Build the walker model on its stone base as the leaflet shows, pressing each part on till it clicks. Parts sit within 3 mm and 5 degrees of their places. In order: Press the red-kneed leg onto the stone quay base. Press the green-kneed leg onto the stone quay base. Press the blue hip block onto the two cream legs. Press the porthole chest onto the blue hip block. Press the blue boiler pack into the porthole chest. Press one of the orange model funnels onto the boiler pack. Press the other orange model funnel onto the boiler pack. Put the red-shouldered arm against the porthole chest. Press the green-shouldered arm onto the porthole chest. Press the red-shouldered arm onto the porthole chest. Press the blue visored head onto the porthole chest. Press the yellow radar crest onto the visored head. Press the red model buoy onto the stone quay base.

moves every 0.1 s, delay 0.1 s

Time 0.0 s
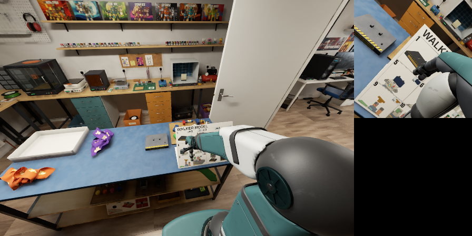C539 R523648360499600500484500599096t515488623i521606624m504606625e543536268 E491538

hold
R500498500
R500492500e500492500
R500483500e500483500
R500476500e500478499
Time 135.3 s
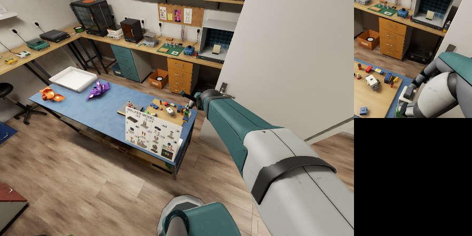C556 R520618351457589514546509588012t515527624i516564625m506544567e540539234 E577555

B440506411
B440506413
B441505414
B441505415
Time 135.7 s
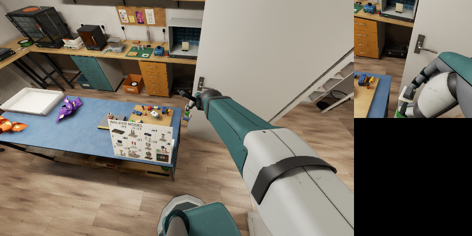C556 R520618351457589514546509588012t515527624i516564625m506544567e540539234 E577555

B442505415
B444505416
B445505419
B446505422
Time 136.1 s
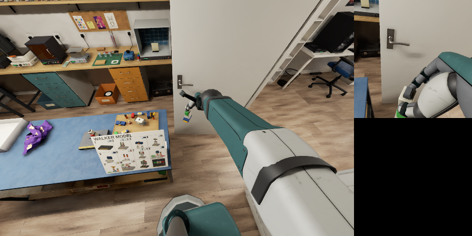C556 R520618351457589514546509588012t515527624i516564625m506544567e540539234 E577555

B447505424
B449504427
B450504430
B452504432
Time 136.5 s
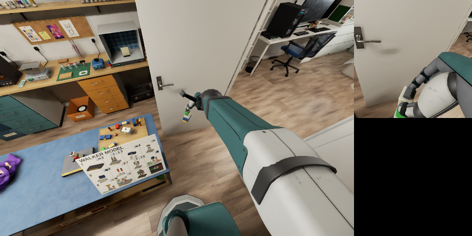C556 R520618351457589514546509588012t515527624i516564625m506544567e540539234 E577555

B454503435
B456503440
B458503442
B461502445
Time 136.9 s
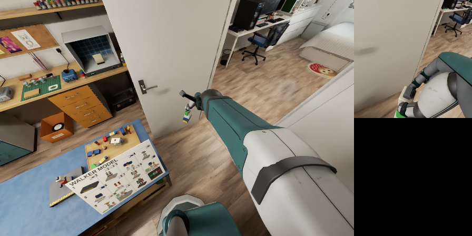C556 R520618350457589514546509588012t515527624i516564625m506544567e540539234 E577555

R500499500 B463502450
B465502453
B468501456
B471501461
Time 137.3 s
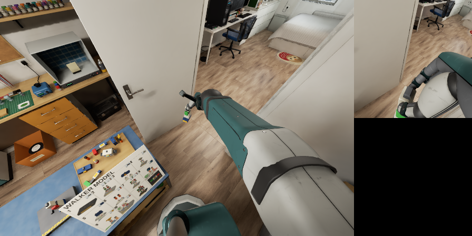C556 R519618351457589514546509588012t515527624i516564625m506544567e540539234 E577555

B474501464
B476501468
R500500500 B479501472
B482500476
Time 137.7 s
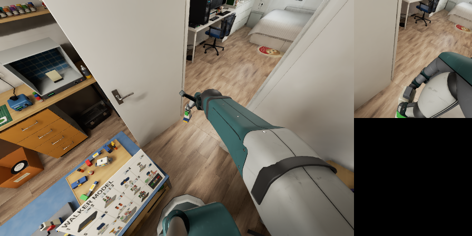C556 R519618351457589514546509588012t515527624i516564625m506544567e540539234 E577555

B485500480
B488500483
R499500499t502506499i500495499 B491500486
B495500490
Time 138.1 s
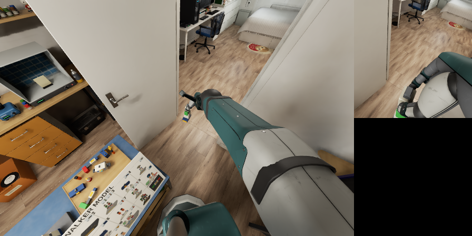C556 R519618351457589514546509588012t515527624i516564625m506544567e540539234 E577555

hold
R501499500
hold
hold
